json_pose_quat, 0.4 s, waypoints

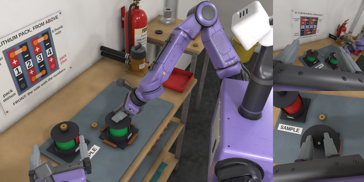R 500 -63 126, 63 6 -78, 9 -100 0, 29. L 508 304 365, 52 -85 -7, -85 -52 0, 94. Base. Camera 234 631 849, 20 -75 -63, -97 -26 0
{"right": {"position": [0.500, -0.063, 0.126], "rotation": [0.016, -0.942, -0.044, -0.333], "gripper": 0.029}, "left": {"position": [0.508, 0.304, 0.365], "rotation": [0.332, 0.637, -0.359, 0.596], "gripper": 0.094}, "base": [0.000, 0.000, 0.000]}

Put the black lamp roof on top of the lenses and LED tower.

{"right": {"position": [0.500, -0.063, 0.125], "gripper": 0.041}, "base": [0.000, 0.000, 0.001]}
